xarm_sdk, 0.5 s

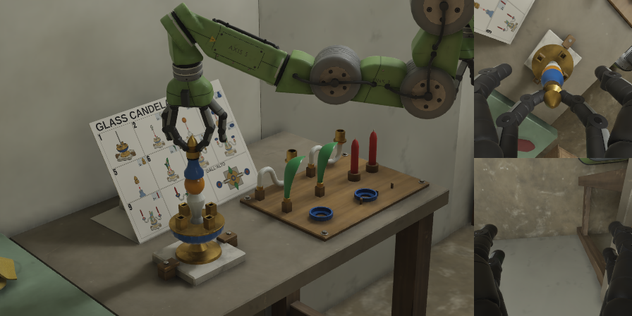R 389 -424 975, 0 0 -100, 6 100 0, 126, tips 18 -74 147, 18 74 147, -18 74 147, -18 -74 147. L 485 462 1064, 8 -11 -99, -80 -61 0, 98, tips 18 57 147, 18 -57 147, -18 -15 148, -18 14 148. Base. Camera -709 1431 1692, 68 -62 -40, -68 -73 -3
right.set_servo_cartesian([389.3, -424.0, 974.8, 179.8, -0.1, 176.8])
right.set_gripper_position(850)
right.move_thumb(18.4, -73.8, 146.7)
right.move_index(18.4, 73.7, 146.7)
right.move_middle(-18.4, 73.7, 146.7)
right.move_ring(-18.4, -73.7, 146.7)
left.set_servo_cartesian([484.9, 462.4, 1064.2, -179.9, -7.8, -52.7])
left.set_gripper_position(660)
left.move_thumb(18.4, 57.1, 146.9)
left.move_index(18.4, -56.8, 146.9)
left.move_middle(-18.4, -15.2, 147.9)
left.move_ring(-18.4, 14.5, 148.1)
base.move(0.0, 0.0, 0.0)

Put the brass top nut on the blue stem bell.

right.set_servo_cartesian([389.5, -423.7, 975.1, 179.7, -0.1, 176.8])
right.move_index(18.4, 73.6, 146.7)
right.move_middle(-18.4, 73.6, 146.7)
left.set_servo_cartesian([471.2, 459.4, 1063.6, -180.3, -8.0, -101.2])
left.set_gripper_position(661)
left.move_thumb(18.4, 57.0, 146.9)
left.move_index(18.4, -57.1, 146.9)
left.move_middle(-18.4, 1.4, 141.3)
left.move_ring(-18.4, -1.8, 141.4)
base.move(0.0, -0.1, 0.0)
